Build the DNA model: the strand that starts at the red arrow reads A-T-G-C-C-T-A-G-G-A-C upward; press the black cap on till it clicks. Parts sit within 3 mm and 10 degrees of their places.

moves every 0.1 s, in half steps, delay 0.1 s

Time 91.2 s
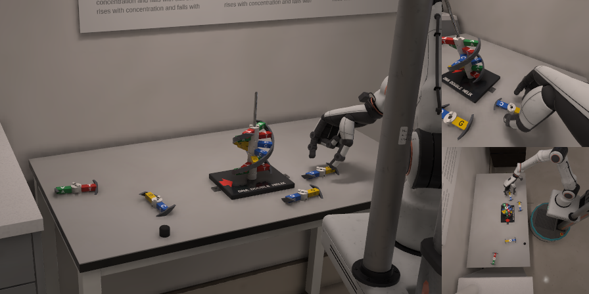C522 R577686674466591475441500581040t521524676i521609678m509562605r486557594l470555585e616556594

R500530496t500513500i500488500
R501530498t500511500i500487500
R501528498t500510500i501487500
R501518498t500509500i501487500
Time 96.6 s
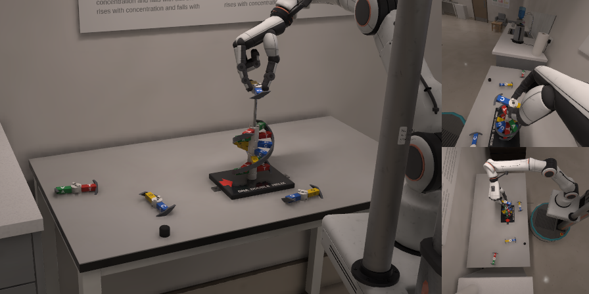C522 R524628658507591458401500483010t522543676i523586678m510564589r485561579l469559572e588564598

R503506497
hold
hold
hold
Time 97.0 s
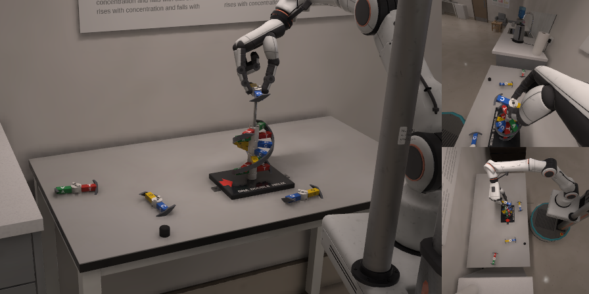C522 R524629658507591458401500483010t522543676i523586678m510564589r485561579l469559572e588563598

R503516499
R503538499
R501558498
R502568496
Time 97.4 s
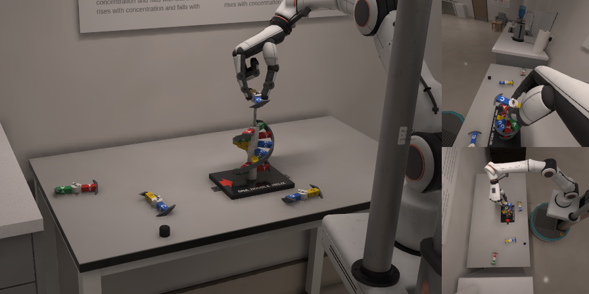C522 R524637658508591458401500483010t522543676i523586678m510564589r485561579l469559572e587565599

R503566497
R503554499
R503538499502502501500
R501522498
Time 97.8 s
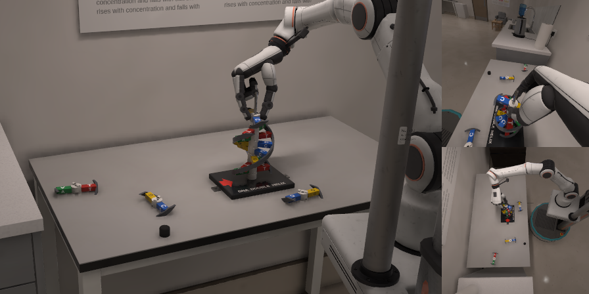C522 R524650658507590458401500483010t522543676i523586678m510564589r485561579l469559572e587567601

R501510498
R503506497
R503502499
hold
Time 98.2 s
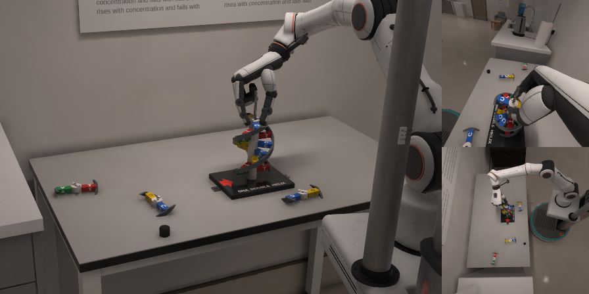C522 R524652658507591458401500483010t522543676i523586678m510564589r485561579l469559572e587567601

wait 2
Rt501508498i501492497
R503496497t500501500i500499500
Rt500499500i500501500
R501494498t500498500i500501500
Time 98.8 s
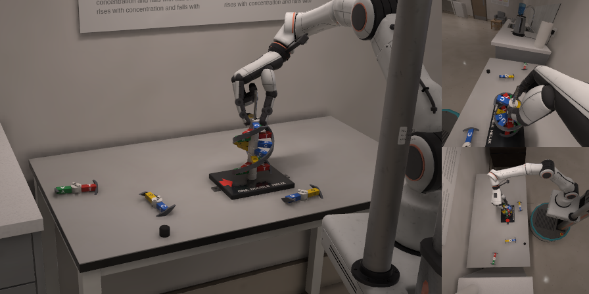C522 R524652658507591459401500483012t522542676i522587679m510564589r485561579l469559572e587567601

R501488498t500498500i500502500
R502478501t500498500i500502500
R501466507500498500500t500492500i499511500m500498506r500498505l501498504
R499456513t500487500i499515499m500499506l500498505
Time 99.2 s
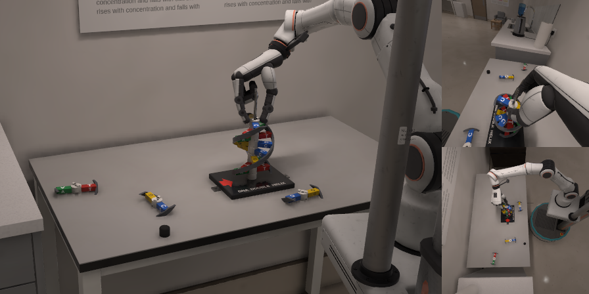C522 R524648658507591459401500483016t521539676i522589679m510564589r485561580l469559572e587567601

R493452521500498500500t500483500i499518499m499498511r501496506l501498508
R486450526500496500500t500489500m499499510r500498507l501499506
R469458525t500496500i500506500m499500508r500499506l501500504
R452464522497496501500m500500505r500501505l500500502
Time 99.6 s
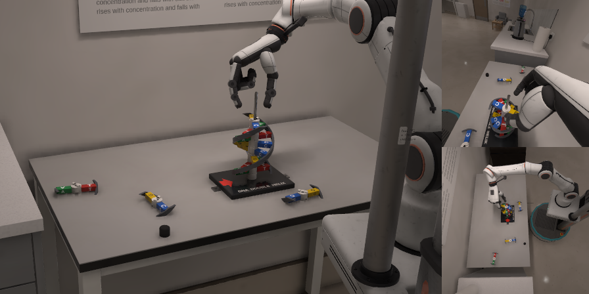C522 R520637664508591459402500481041t521523677i521609678m509562602r486557589l469556581e584573605

R439472513499494502500r500500503l500500502
R423492495500494500500m500500502r500500503
R409512473500496500500l501500502
R409530458l501499501
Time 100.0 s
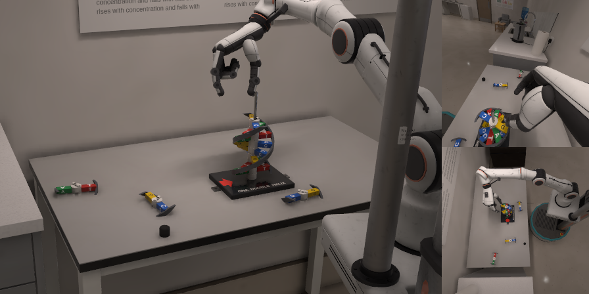C522 R506635665510591459403500478040t521523677i521609678m509562605r486557593l469556583e575587610

R417540451499498502500l501499501
R427550444
R434556443501498503500
R440558439
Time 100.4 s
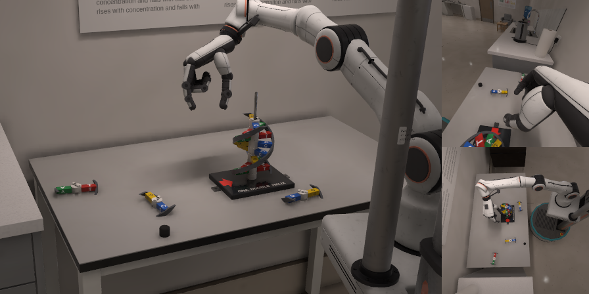C522 R488644654511590458403501476040t521524677i522609678m509562605r486557594l470555584e567585605

R445562439
R448564436
R450566437502500501500
R452570436
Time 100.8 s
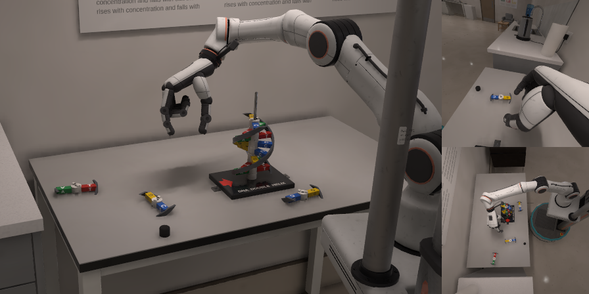C522 R476658640511590459403500475040t521524677i522609678m509562605r486557594l470555584e562581599

R455574435501500503500
R459572437501500503500
R462570440
R467566447501500503500
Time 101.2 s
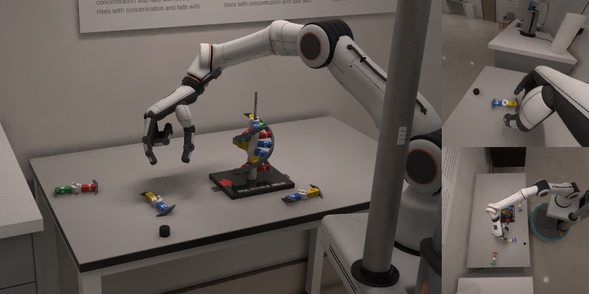C522 R466674626512590459404501474040t521524677i522609678m509562605r486557594l470555584e556583595

R477556459
R486540474
R494526484
R499512493
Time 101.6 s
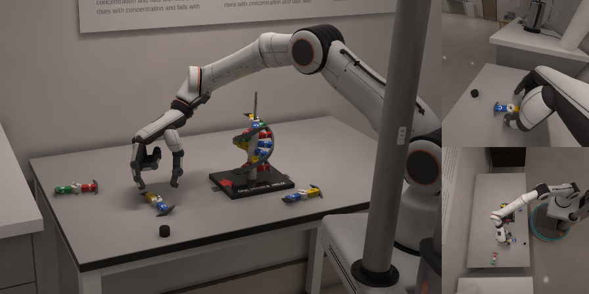C522 R461685619511591459404500473040t521524677i522609678m509562605r486557594l470555584e553585594

R502504496500500500500
hold
hold
hold
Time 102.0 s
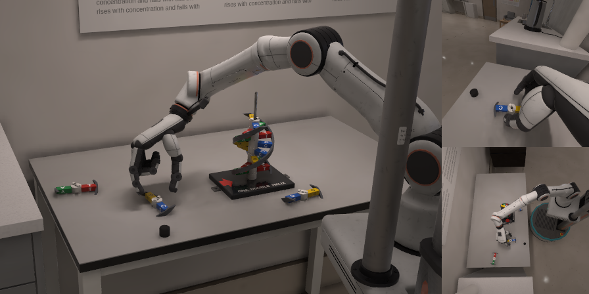C522 R461687618512590459404500473040t521524677i522609678m509562605r486557594l470555584e553586594

R503508499t500505500i500497500
R505518498t500511500i500491500
R505530498t500513500i500489500
R503532499t500512500i500489500
R503528499t500510500i500489500
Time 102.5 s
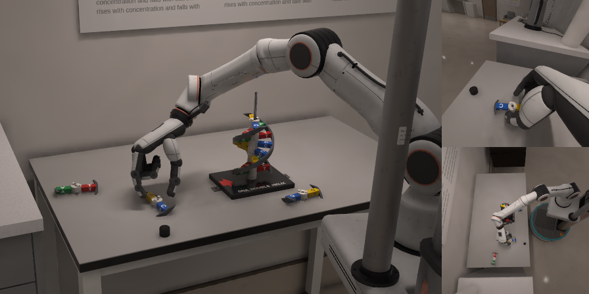C522 R462692618512590459404500473025t522535677i522600678m509562605r486557594l470555584e552589595

R503518499t500510500i500489500
Rt500510500i500488500
R501500498t500501499i500498499
Rt500505498i501494498m500500497r500500497l500500498
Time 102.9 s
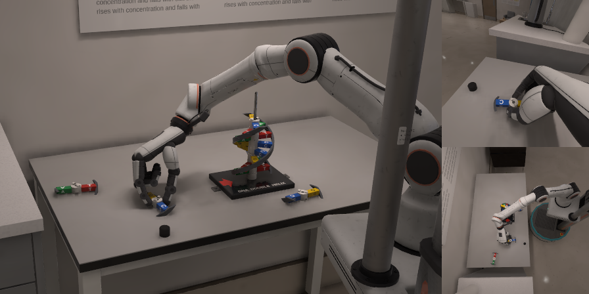C522 R462695618512590459404500473009t522545677i522589679m509562605r486557594l470555584e551590595

Rt500510497i501491497m500499495r500500496l501500496
Rm500500495r500500496l501501496
Rt501511497m500500495r500500496l501501496
R503496499t501506499i501495499m500500496r500500496l501501496
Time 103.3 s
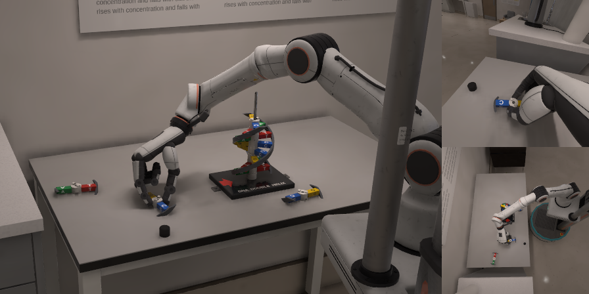C522 R462695618512590459404500473008t522545676i522588678m509562601r486557590l470556580e551590595

R504482500m500500496r500501496
R510464502m500500496r500501496l500501497
R522442506t500507498i500493498m500500496r500501496l500501497
R534428512500498500500t500506498i500494498m500500496r499501496l500501497
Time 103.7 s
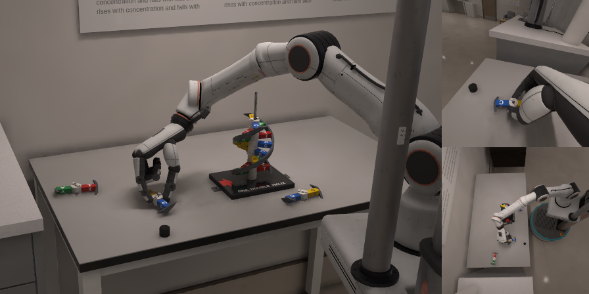C522 R463691619511591459404500473008t522545676i522588678m509562596r486557585l470557576e554585594

R550416521500496500500t501507498i501493498m500500496l500501497
R563412527500496500500t501508498i501492498m500501496r499502498
R569412528500494500500t501510497i501490497r500502498l500501499
R572414529498494499500t501512497i501489497m500501498l500501499
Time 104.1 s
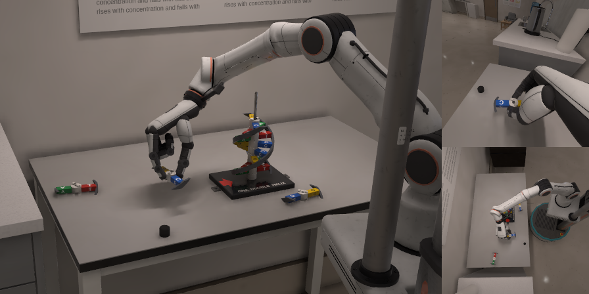C522 R474673624511591460404499471009t521545676i522588678m509563590r486559581l469559573e562574593

R574416530498494499500t501513496i502487496r500502498
R572418529499494497500t501515496i502486496
R572418529499494497500t502514496
R572418529499494497500
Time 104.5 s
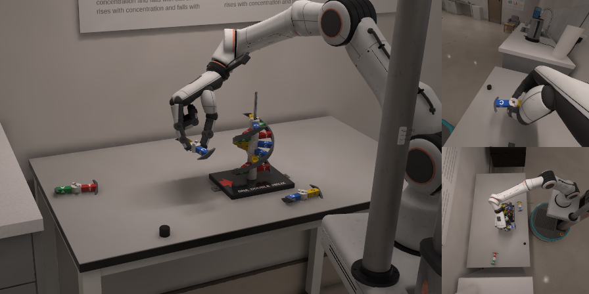C522 R489655631512591461405499468008t521546676i522588678m509564589r486561579l469560572e571566592

R572416531497492497500
R573414532497492497500
R573418534499494497500
R573420534498494499500
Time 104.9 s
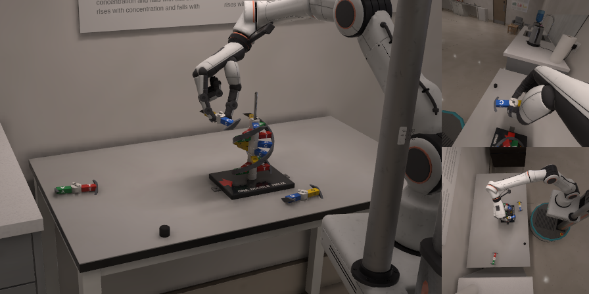C522 R505637639514591461407499464008t522546676i522588678m509564589r486561579l469560572e578562593

R574422541498492499500
R570434548499492497500
R558460556497492497500
R544486558497492497500
